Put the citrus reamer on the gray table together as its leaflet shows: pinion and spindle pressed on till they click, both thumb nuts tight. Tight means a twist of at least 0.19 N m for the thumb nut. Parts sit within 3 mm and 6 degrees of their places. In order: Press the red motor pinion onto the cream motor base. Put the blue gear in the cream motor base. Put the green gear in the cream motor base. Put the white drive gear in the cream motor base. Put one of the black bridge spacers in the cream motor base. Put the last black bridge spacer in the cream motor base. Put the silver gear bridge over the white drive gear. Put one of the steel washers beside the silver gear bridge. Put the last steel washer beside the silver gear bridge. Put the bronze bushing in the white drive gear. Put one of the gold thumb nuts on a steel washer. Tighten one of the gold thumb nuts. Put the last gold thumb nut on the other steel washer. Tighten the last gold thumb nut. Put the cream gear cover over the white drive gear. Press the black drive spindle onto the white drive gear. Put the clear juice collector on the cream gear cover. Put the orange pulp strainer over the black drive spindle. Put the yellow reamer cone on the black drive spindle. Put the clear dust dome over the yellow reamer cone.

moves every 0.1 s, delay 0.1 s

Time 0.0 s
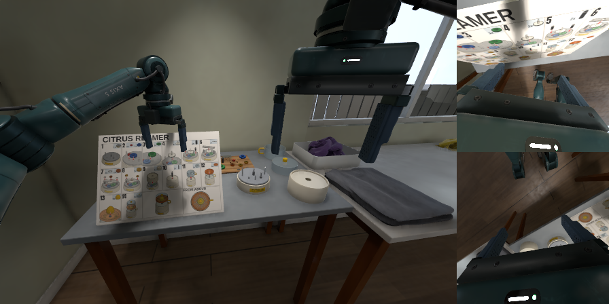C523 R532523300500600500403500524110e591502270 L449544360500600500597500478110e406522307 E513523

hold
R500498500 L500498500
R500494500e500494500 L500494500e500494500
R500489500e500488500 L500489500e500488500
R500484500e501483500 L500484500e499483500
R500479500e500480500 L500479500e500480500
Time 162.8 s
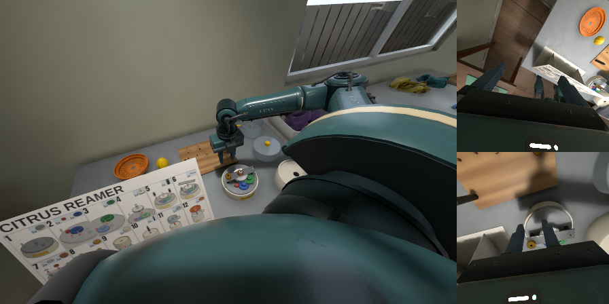C547 R497619350500600499585501552035e568546342 L360534265500600500573500568110e379511200 E458548

R496521547501456500500
R496524545501457500500e479506507
R496526542501460501500e477507507
R496525536501467501500
R498523524501477500500
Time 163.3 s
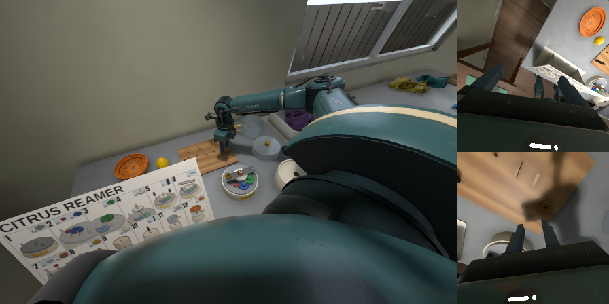C547 R495631374500600499525501597035e557550345 L360534265500600500573500568110e379511200 E458548

R499518513501487500500
R500510505
hold
hold
R500506500501500500500
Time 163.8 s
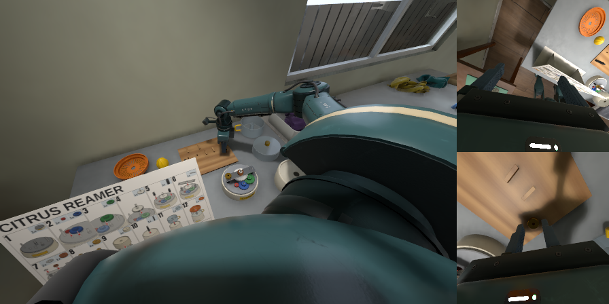C547 R494637379500600499508501600035e554552346 L360533265500600500573500568110e379511200 E458548

R500512501501500501500
R500512500
R500507500
hold
hold
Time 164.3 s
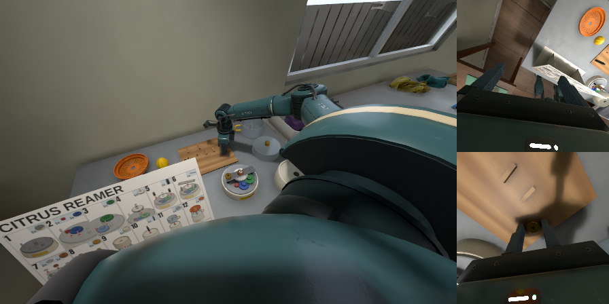C547 R495641379500600500508500600035e553554345 L360533265500600500573500568110e379511200 E458548

R500500500501500500464
hold
R500500500500500500500
hold
hold
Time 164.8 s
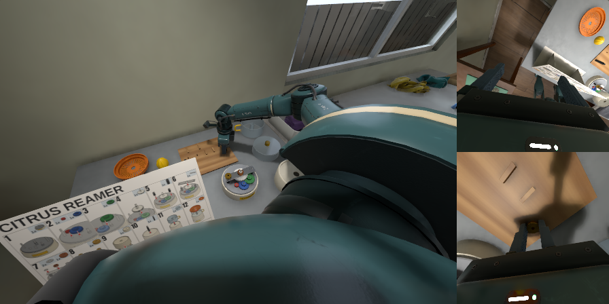C547 R495641379500600501508499600024e554554345 L360533265500600500573500568110e379511200 E458548

hold
R500492499500499500500
R502483497500496500500
R507477491500487500500
R513476482500476500500
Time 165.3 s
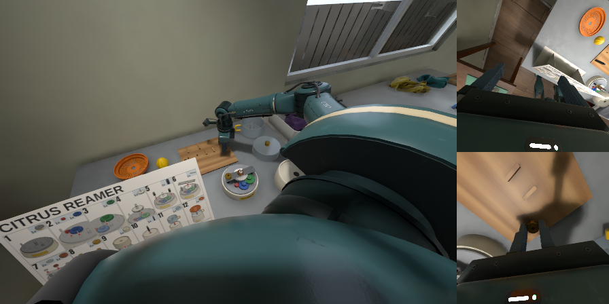C547 R496635377500600501499499600024e557551345 L360534265500600500573500568110e379511200 E458548

R519474474500465500500
R522475469500459500500
R523477467500455500500
R524479466500454499500
R524482466500455499500
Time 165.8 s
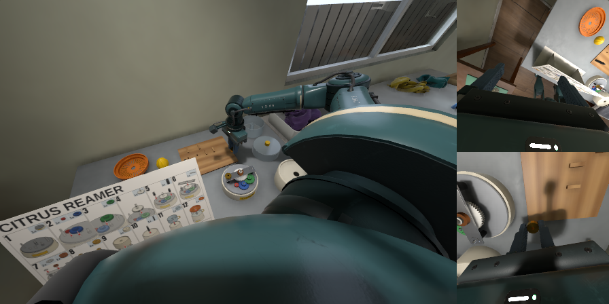C547 R507622361499600501431499572024e575544339 L360533265500600500573500568110e379511200 E458548

R524484466500455500500
R524487466500454500500
R523490467500456499500
R521493471500460499500
R517498476499467500500
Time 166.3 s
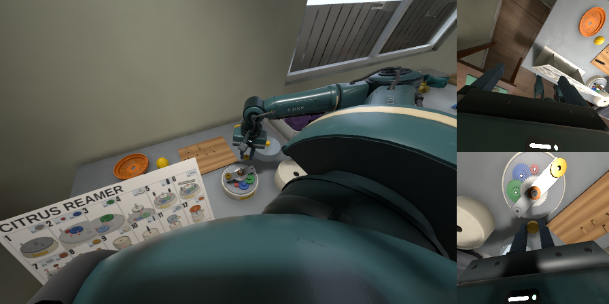C547 R519616344499600500400499500024e589539329 L360533265500600500573500568110e379511200 E458548

R512504483499478500500
R507508490500487500500
R503506496500494500500
hold
hold
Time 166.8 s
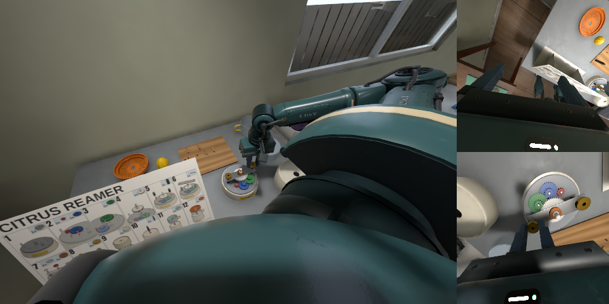C547 R522618339499600499403499476024e592537326 L360533265500600500573500568110e379511200 E458548

hold
R500502500
R501503500500501499500
R501504500
R501504500
R500505500
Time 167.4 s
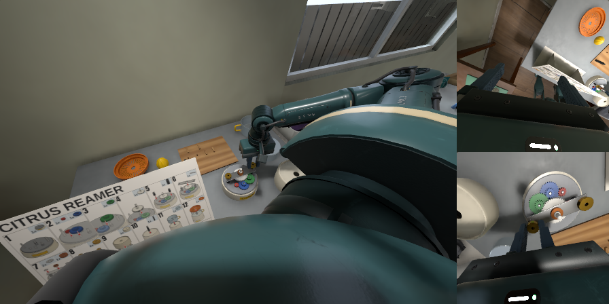C547 R523619339500600499403500477024e592538327 L360533265500600500573500568110e379511200 E458548

R500505500
R500504500
R500504500
hold
R500500500
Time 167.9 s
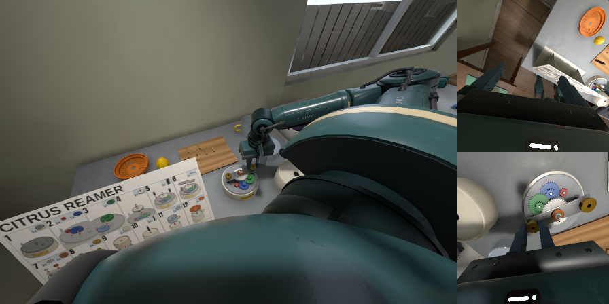C547 R523621339500600499403500477024e591538327 L360533265500600500573500568110e379511200 E458548

hold
hold
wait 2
R500500500500504500500
R500500500500522500500
R500500500500542500500
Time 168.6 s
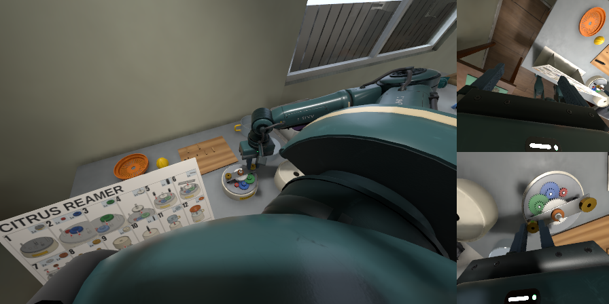C547 R523621338500600499401500483024e591538327 L360533265500600500573500568110e379511200 E458548

R500500500499552500500
R500500500499553500500
R500500500499554499500
R501500500500554499500
R501500500500554499500
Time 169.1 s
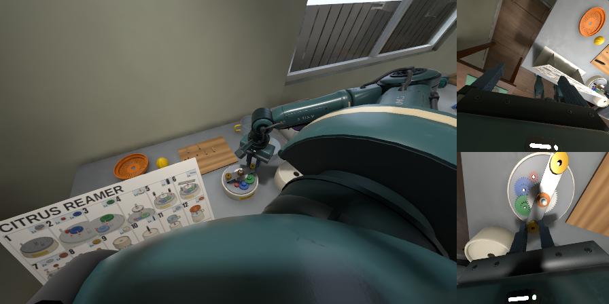C547 R523621339500600499430501571024e591538327 L360533265500600500573500568110e379511200 E458548

R501500500499553499500
R501500500499554499500
R501500500500554499500
R501500500500554499500
R501500500499554499500
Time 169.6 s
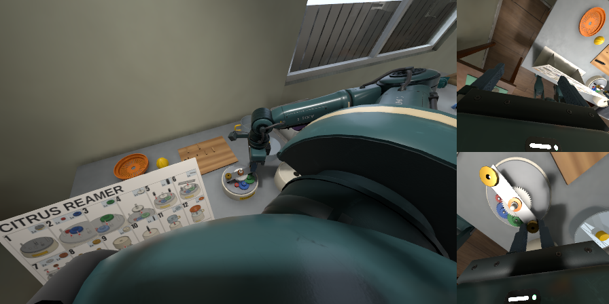C547 R523621339500600500521500598024e591538327 L360533265500600500573500568110e379511200 E458548

R501500499499554500500
R501500499500554500500
R500500499499553499500
R500500500499554499500
R500500500499554499500
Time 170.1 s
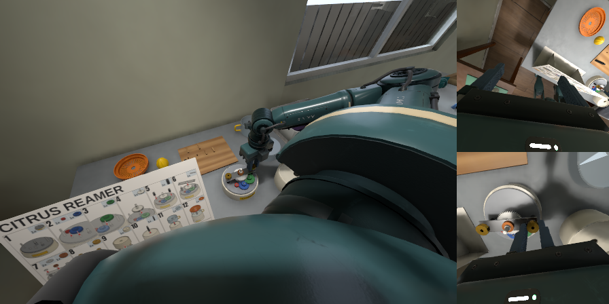C547 R523621339500600499594500535023e591538327 L360533265500600500573500568110e379511200 E458548

R500501500500554500500
R500501500500554499500
R500501500499554499500
R500501499499554500500
R500501499500554500500
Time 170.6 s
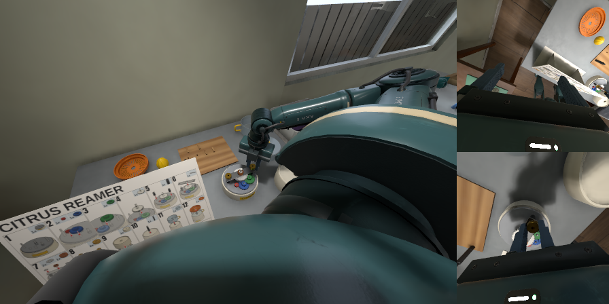C547 R523621339500600499580499440023e591538327 L360533265500600500573500568110e379511200 E458548

R500501500500553499500
R500501500499550499500
R500501500499532500500
hold
hold
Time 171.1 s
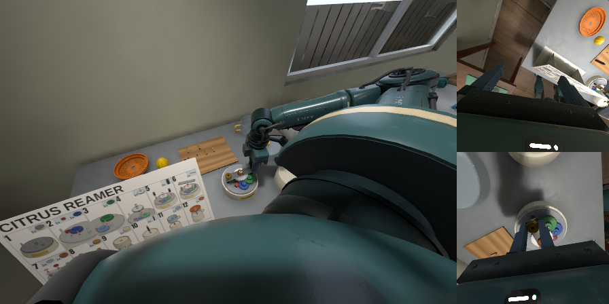C547 R523621339500600499514499401023e591538327 L360533265500600500573500568110e379511200 E458548

hold
R500500500500477500515
R500500500500454500508
R500500500500444501500
R500500500500444501500
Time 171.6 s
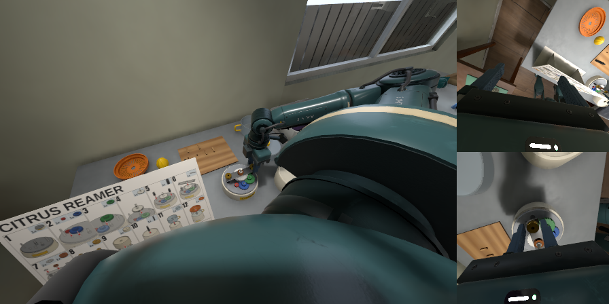C547 R523621339501600499554499416031e591538327 L360533265500600500573500568110e379511200 E458548

R500500500501445500500
R500500500501444500500
R500500500500444501500
R500500500500445501500
R500500500501445500500
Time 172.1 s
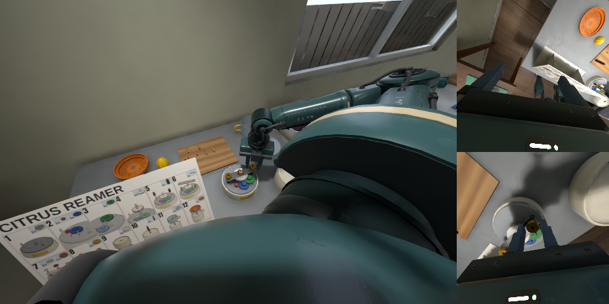C547 R523621339500600499600500504031e591538327 L360533265500600500573500568110e379511200 E458548

R500500500501444500500
R500500500500444501500
R500500500500445501500
R500500500501444500500
R500499500501444500500
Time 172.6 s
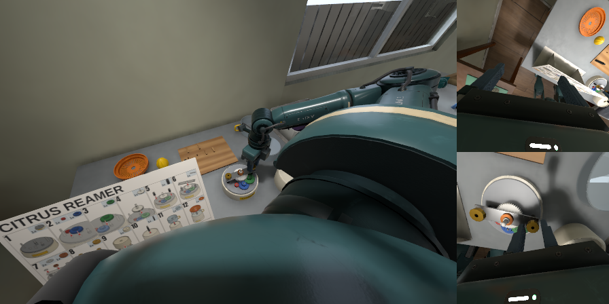C547 R523621339500600499548500588031e591538327 L360533265500600500573500568110e379511200 E458548

R500499500500444500500
R500500500500444500500
R500500500500445501500
R500500500500445501500
R500500500500444500500
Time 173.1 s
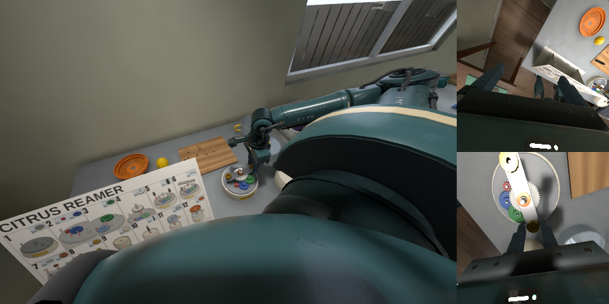C547 R523621339500600499458501591031e591538327 L360533265500600500573500568110e379511200 E458548

R500500500500444500500
R500500500500444501500
R500500500501445501500
R500500500501444500500
R500500500500444500500
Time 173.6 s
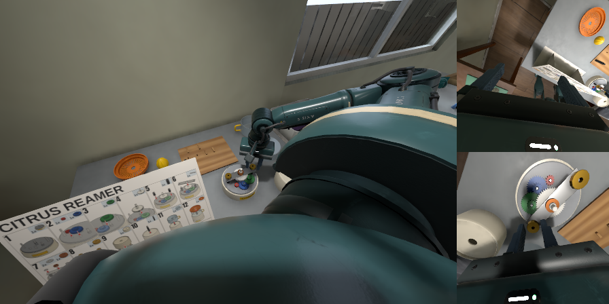C547 R523621339500600500400500500031e591538327 L360533265500600500573500568110e379511200 E458548

R500500500500444500500
R500500500500445501500
R500500500501445501500
R500500500501449500500
R500500500500468500500
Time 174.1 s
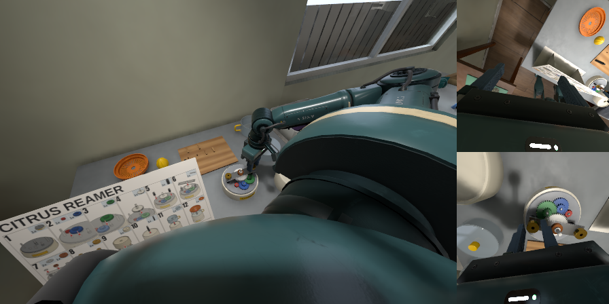C547 R523621339500600500448500414031e591538327 L360533265500600500573500568110e379511200 E458548

R500500500500488500500
hold
hold
R500500500500523500468
R500500500499546500500
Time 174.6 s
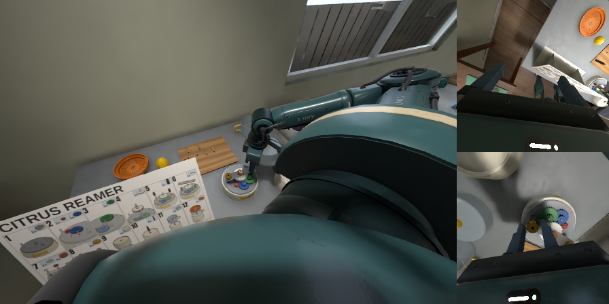C547 R523621339500600500462500407031e591538327 L360533265500600500573500568110e379511200 E458548

R500500500499555499500
R500500500499556499500
R500500500500556500500
R500500500500556500500
R500500500500556499500
